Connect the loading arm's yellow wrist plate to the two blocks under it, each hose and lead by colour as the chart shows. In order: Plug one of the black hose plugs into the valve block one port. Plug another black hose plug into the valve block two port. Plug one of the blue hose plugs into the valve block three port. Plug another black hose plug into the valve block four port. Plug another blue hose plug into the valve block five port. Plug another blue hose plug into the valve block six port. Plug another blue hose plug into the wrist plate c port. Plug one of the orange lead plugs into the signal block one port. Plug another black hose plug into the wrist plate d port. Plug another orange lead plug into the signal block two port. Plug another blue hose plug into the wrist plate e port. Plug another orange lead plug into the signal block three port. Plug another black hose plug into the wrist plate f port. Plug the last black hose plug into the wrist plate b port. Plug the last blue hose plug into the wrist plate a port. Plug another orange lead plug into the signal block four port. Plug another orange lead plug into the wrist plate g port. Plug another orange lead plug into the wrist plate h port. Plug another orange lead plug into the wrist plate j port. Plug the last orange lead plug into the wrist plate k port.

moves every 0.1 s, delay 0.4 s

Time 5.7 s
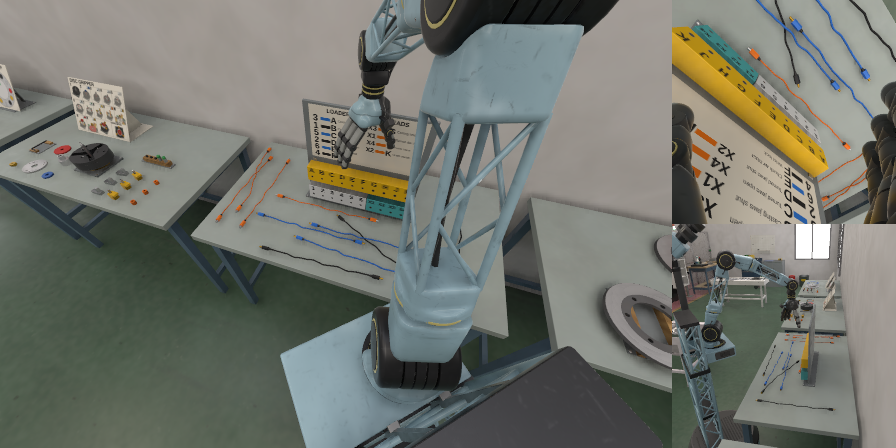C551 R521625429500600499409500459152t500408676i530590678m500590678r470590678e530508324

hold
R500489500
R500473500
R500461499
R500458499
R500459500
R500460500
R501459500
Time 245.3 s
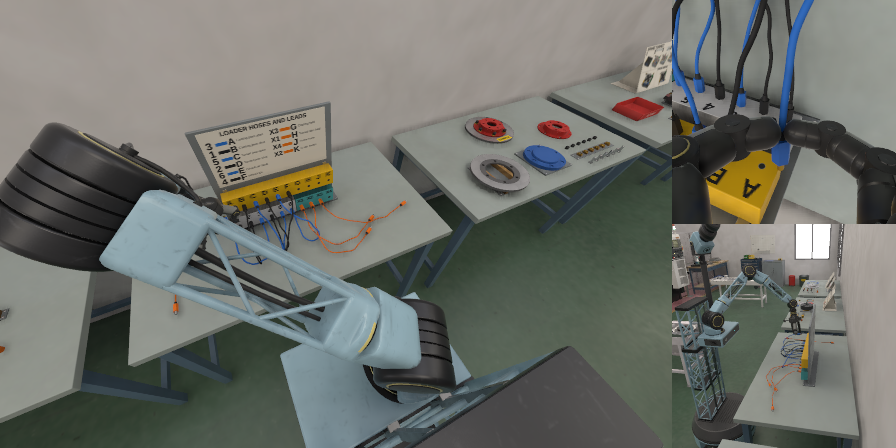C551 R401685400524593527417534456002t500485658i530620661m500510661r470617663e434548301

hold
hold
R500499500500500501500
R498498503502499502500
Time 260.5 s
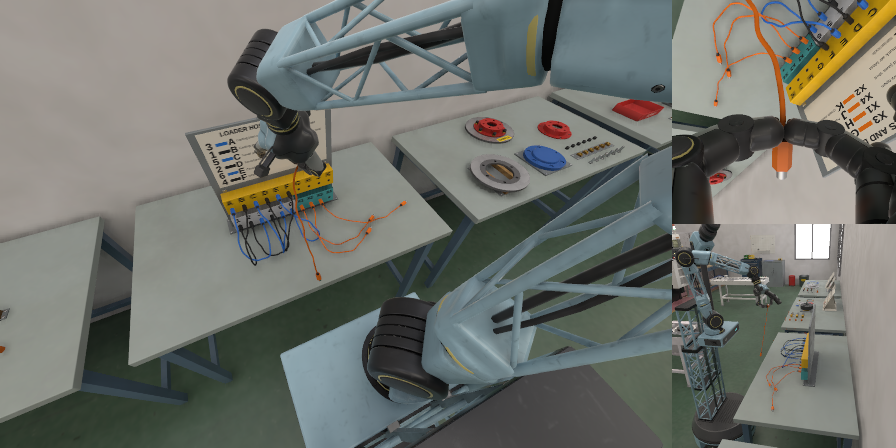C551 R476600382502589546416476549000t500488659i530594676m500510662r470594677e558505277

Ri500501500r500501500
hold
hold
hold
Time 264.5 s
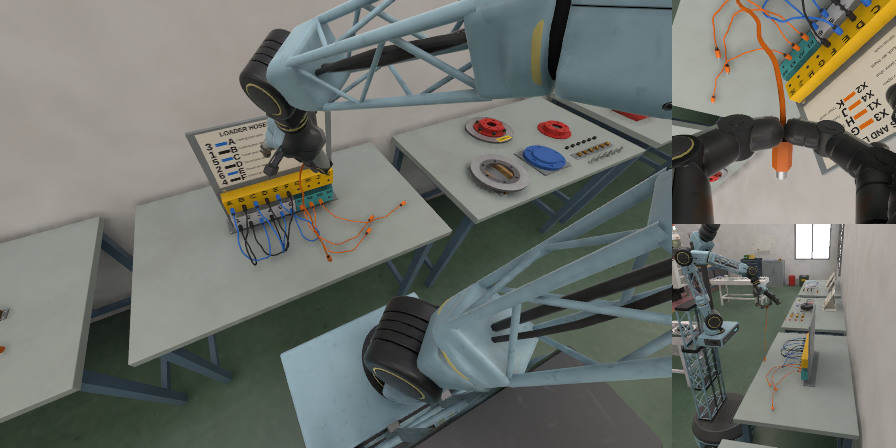C551 R478600383501588547415476548000t500488659i530594677m500509662r470593677e556505274

hold
hold
hold
hold
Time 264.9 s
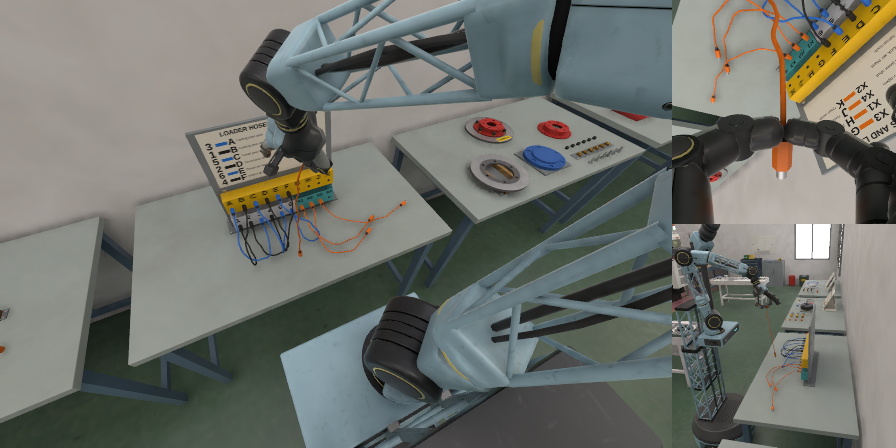C551 R478600383501588547415476548000t500488659i530594677m500509662r470593677e556505274

hold
hold
hold
hold
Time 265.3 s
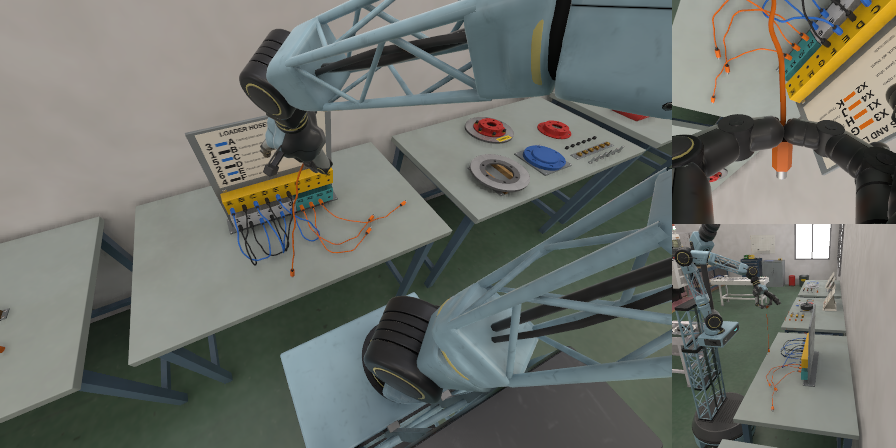C551 R478600383501588547415476548000t500488659i530594677m500509662r470593677e556505274

hold
hold
hold
hold
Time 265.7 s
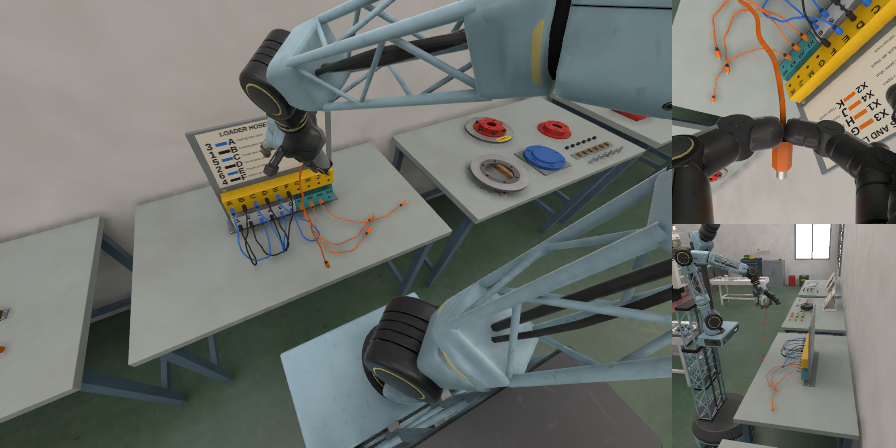C551 R478600383501588547415476548000t500488659i530594677m500509662r470593677e556505274

hold
hold
hold
hold
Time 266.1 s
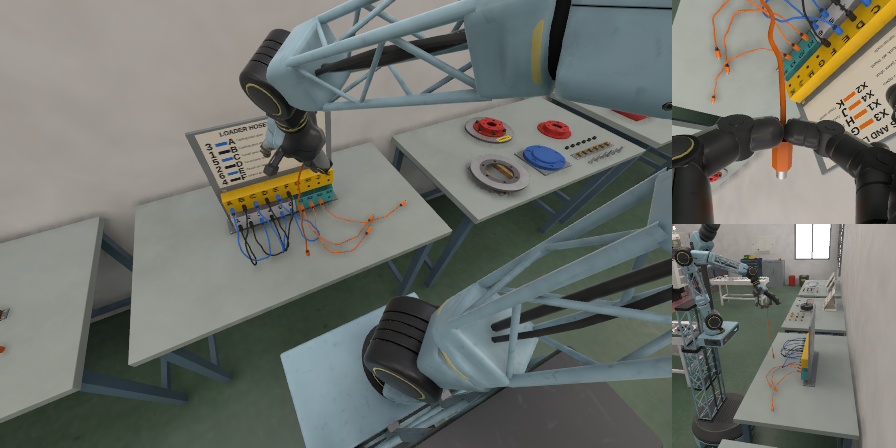C551 R478600383501588547415476548000t500488659i530594677m500509662r470593677e556505274

hold
hold
hold
hold
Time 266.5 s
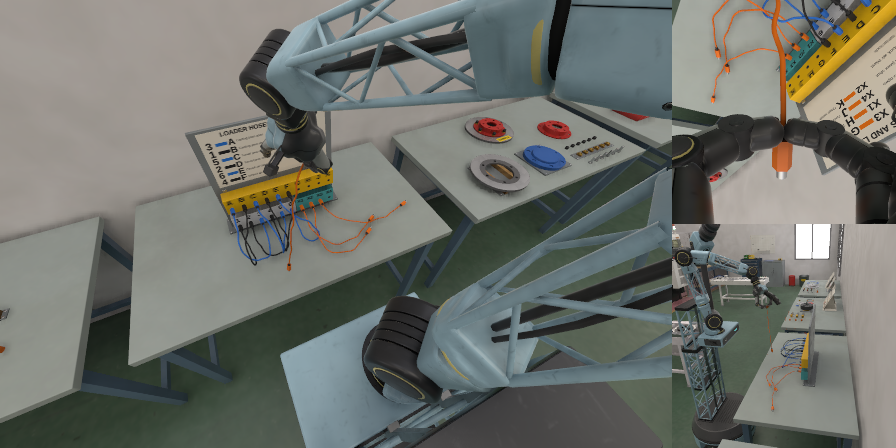C551 R478600383501588547415476548000t500488659i530594677m500509662r470593677e556505274

hold
hold
hold
hold
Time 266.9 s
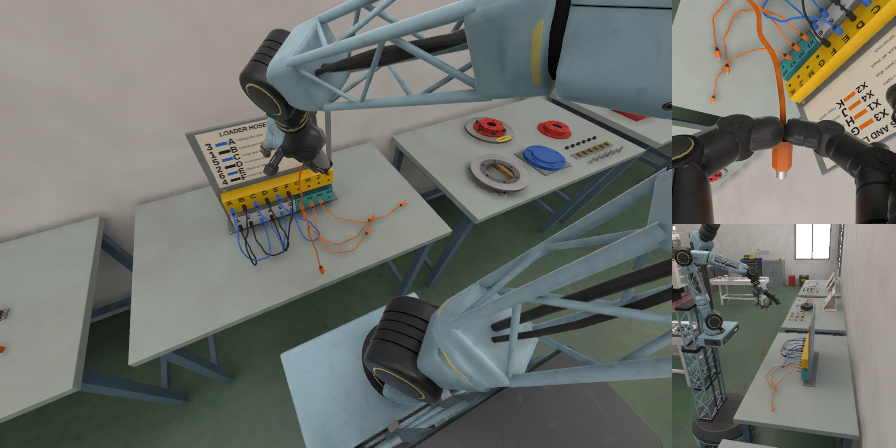C551 R478600383501588547415476548000t500488659i530594677m500509662r470593677e556505274

hold
hold
hold
hold
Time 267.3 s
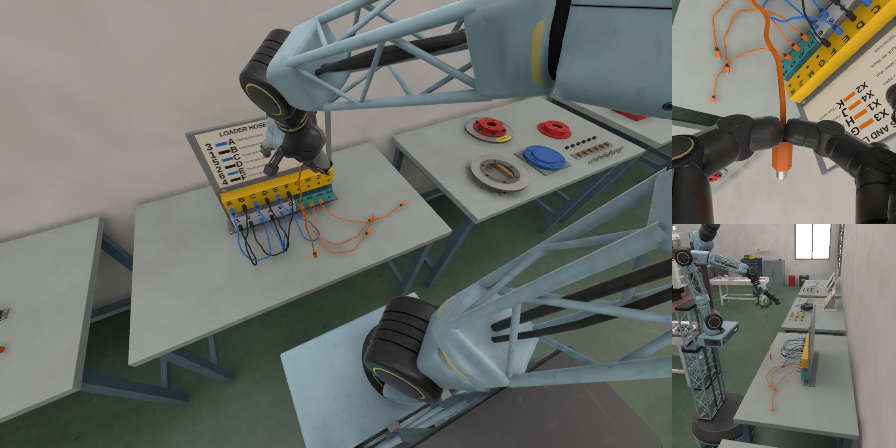C551 R478600383501588547415476548000t500488659i530594677m500509662r470593677e556505274

hold
hold
hold
hold
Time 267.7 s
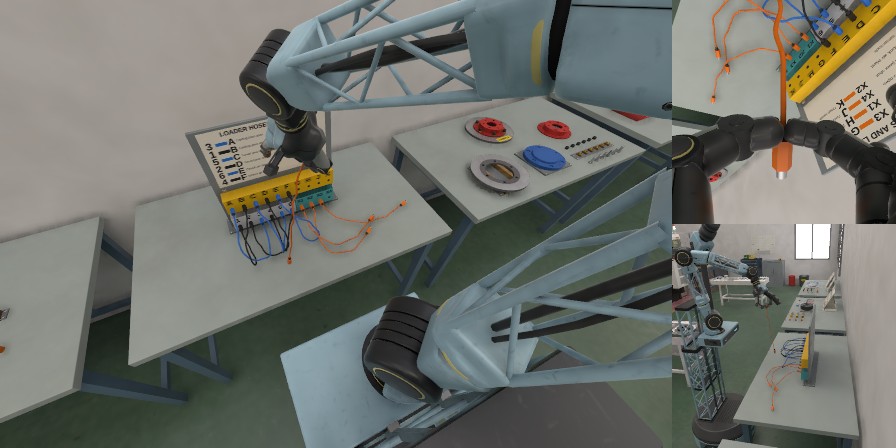C551 R478600383501588547415476548000t500488659i530594677m500509662r470593677e556505274

hold
hold
hold
hold
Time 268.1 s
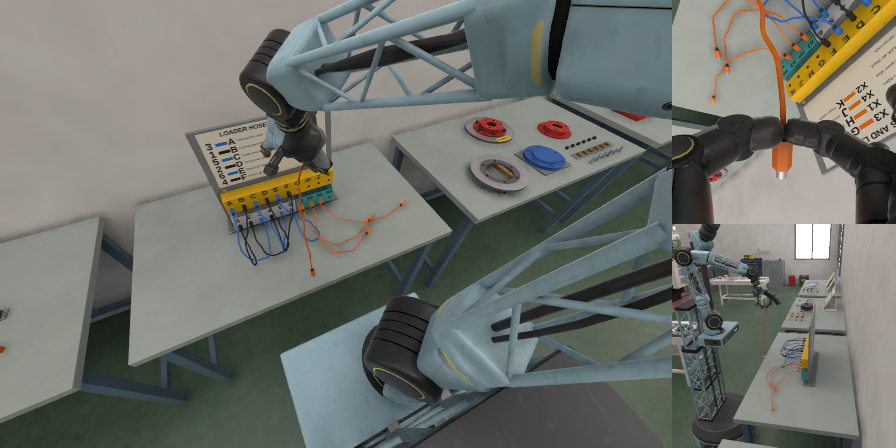C551 R478600383501588547415476548000t500488659i530594677m500509662r470593677e556505274

hold
hold
hold
hold
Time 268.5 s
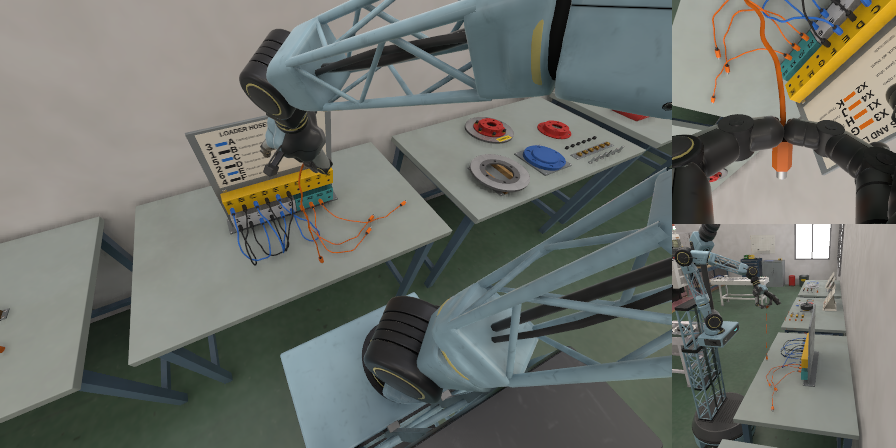C551 R478600383501588547415476548000t500488659i530594677m500509662r470593677e556505274

hold
hold
hold
hold
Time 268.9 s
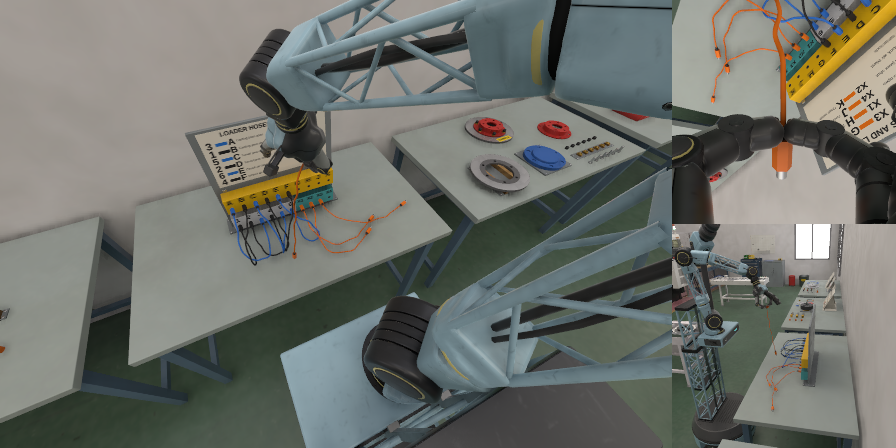C551 R478600383501588547415476548000t500488659i530594677m500509662r470593677e556505274

hold
hold
hold
hold
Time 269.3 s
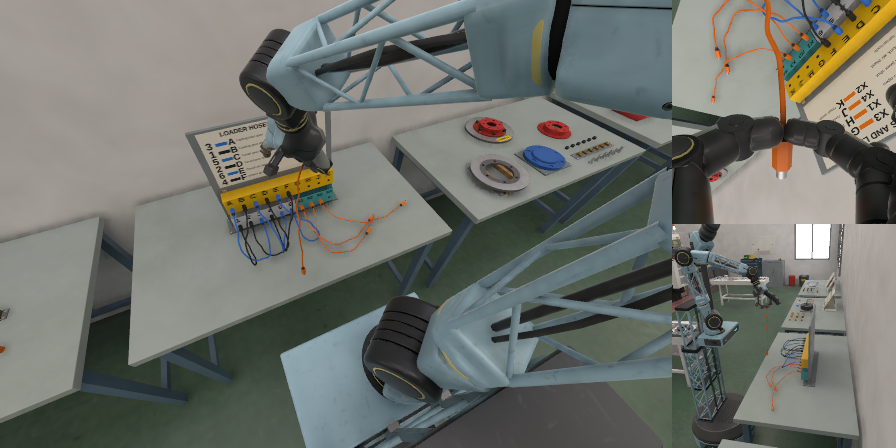C551 R478600383501588547415476548000t500488659i530594677m500509662r470593677e556505274

hold
hold
hold
hold
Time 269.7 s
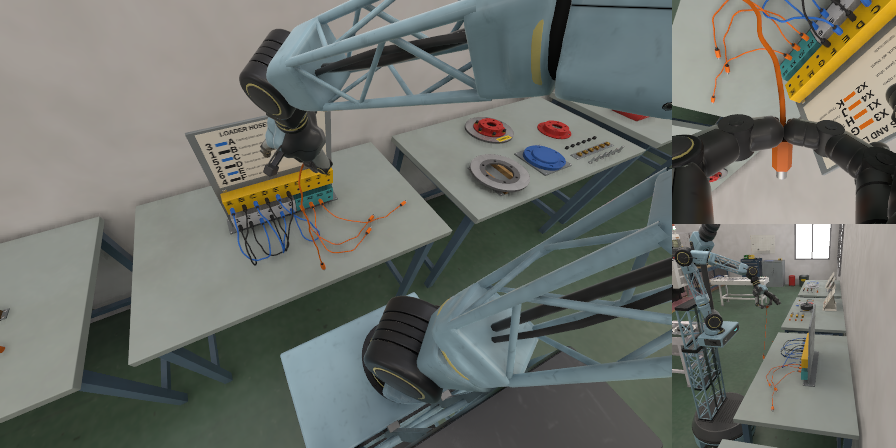C551 R478600383501588547415476548000t500488659i530594677m500509662r470593677e556505274

hold
hold
hold
hold
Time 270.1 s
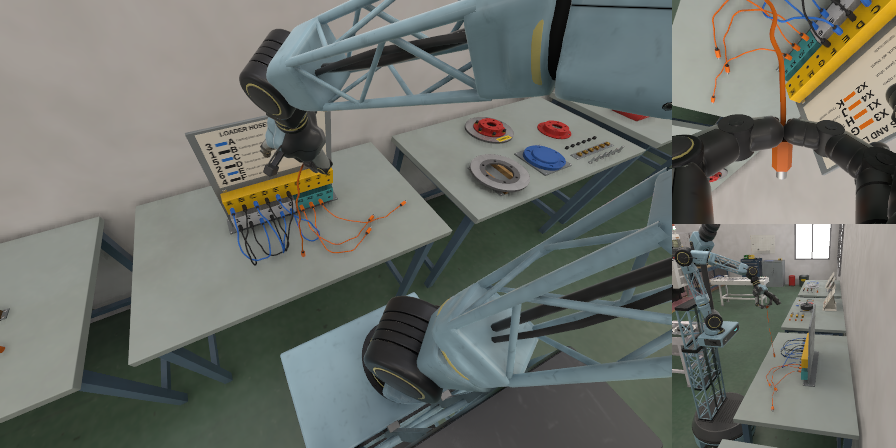C551 R478600383501588547415476548000t500488659i530594677m500509662r470593677e556505274

hold
hold
hold
hold
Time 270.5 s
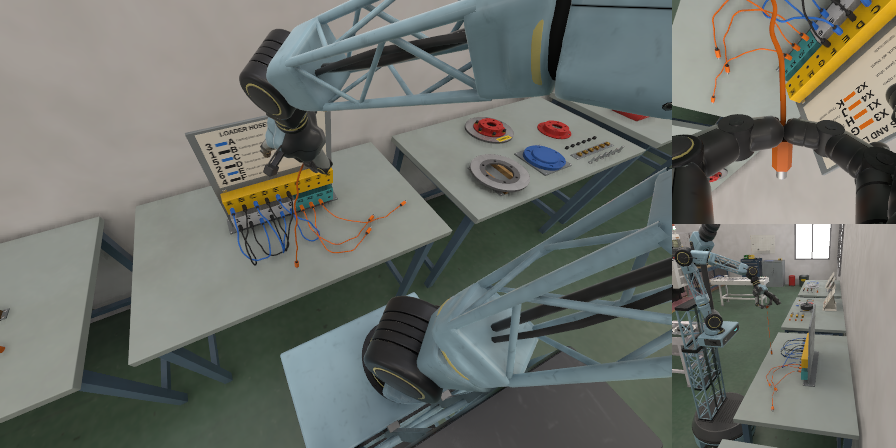C551 R478600383501588547415476548000t500488659i530594677m500509662r470593677e556505274

hold
hold
hold
hold
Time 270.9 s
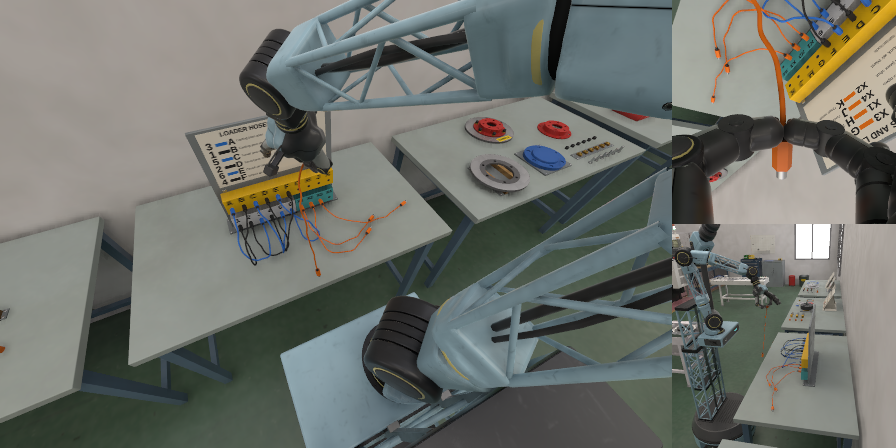C551 R478600383501588547415476548000t500488659i530594677m500509662r470593677e556505274

hold
hold
hold
hold
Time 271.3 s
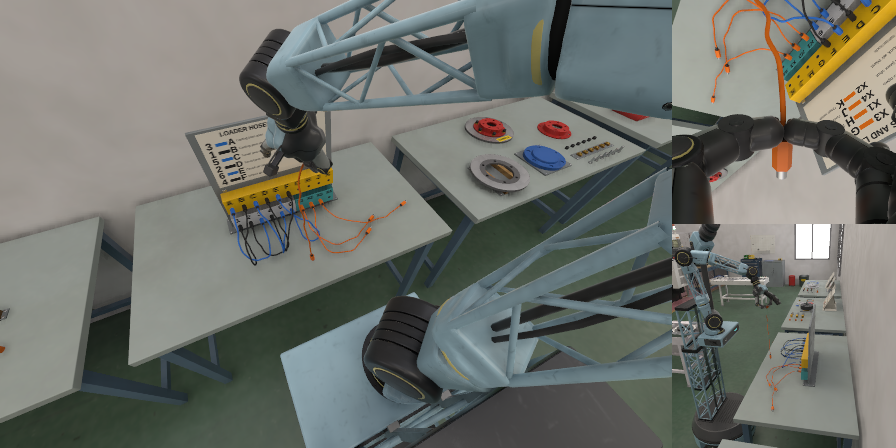C551 R478600383501588547415476548000t500488659i530594677m500509662r470593677e556505274

hold
hold
hold
hold
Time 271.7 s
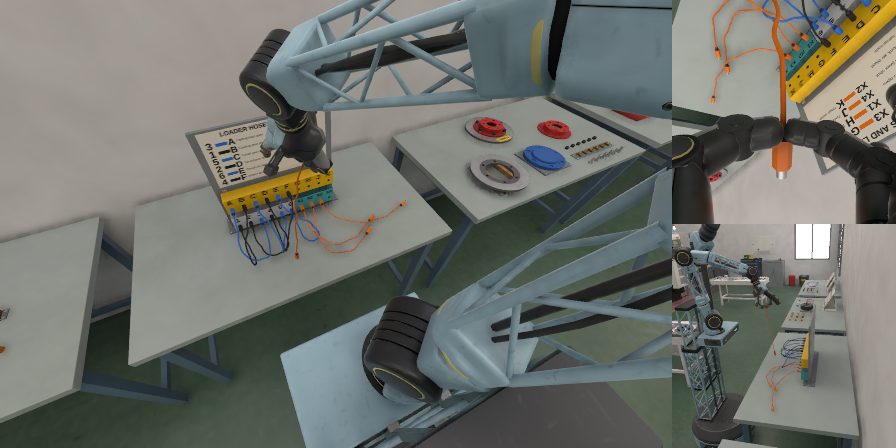C551 R478600383501588547415476548000t500488659i530594677m500509662r470593677e556505274

hold
hold
hold
hold
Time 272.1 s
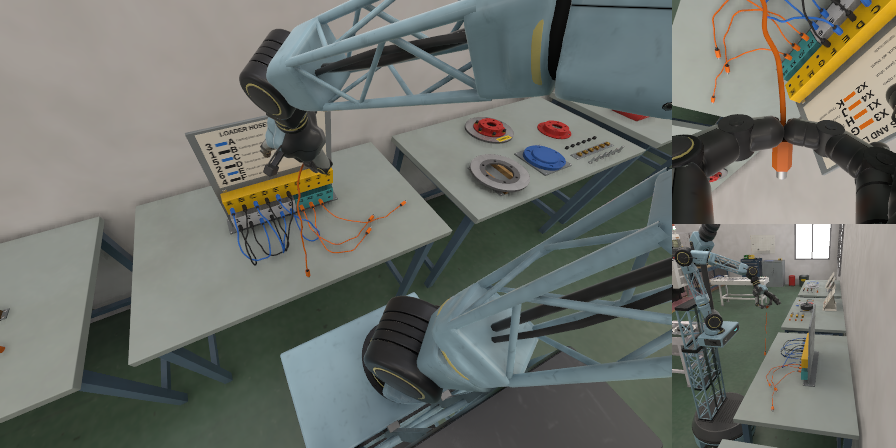C551 R478600383501588547415476548000t500488659i530594677m500509662r470593677e556505274

hold
hold
hold
hold
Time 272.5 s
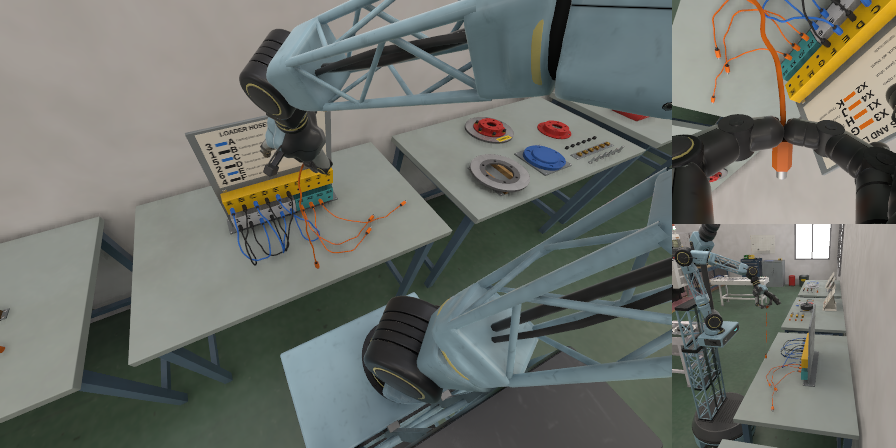C551 R478600383501588547415476548000t500488659i530594677m500509662r470593677e556505274

hold
hold
hold
hold
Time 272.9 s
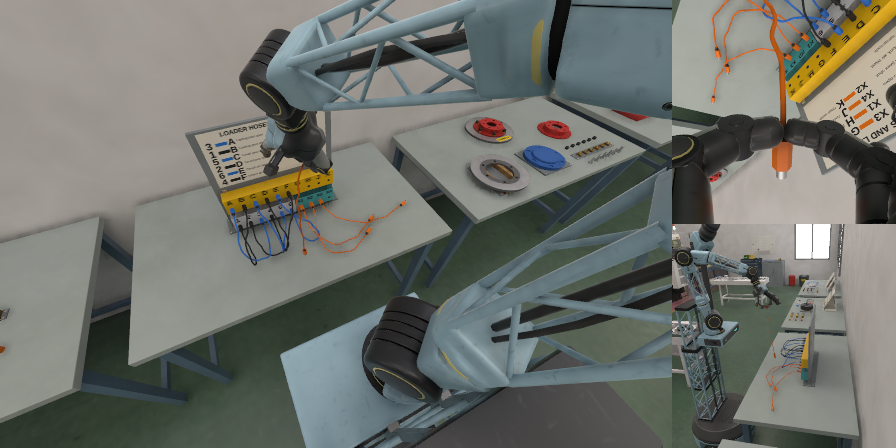C551 R478600383501588547415476548000t500488659i530594677m500509662r470593677e556505274

hold
hold
hold
hold
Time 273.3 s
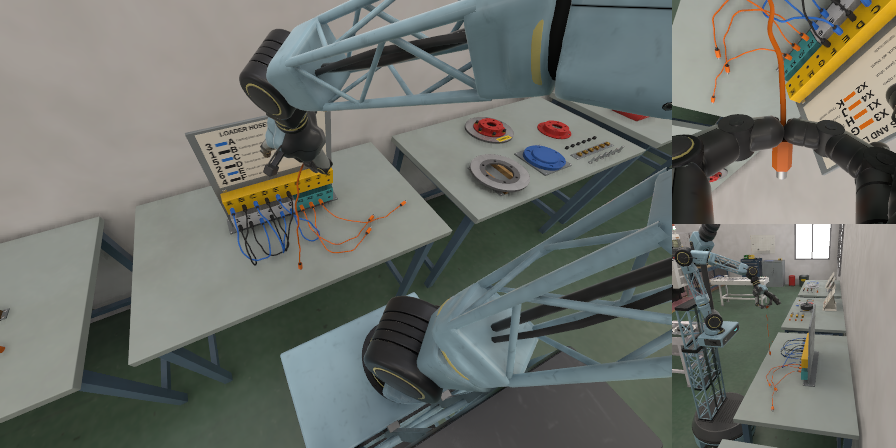C551 R478600383501588547415476548000t500488659i530594677m500509662r470593677e556505274

hold
hold
hold
hold
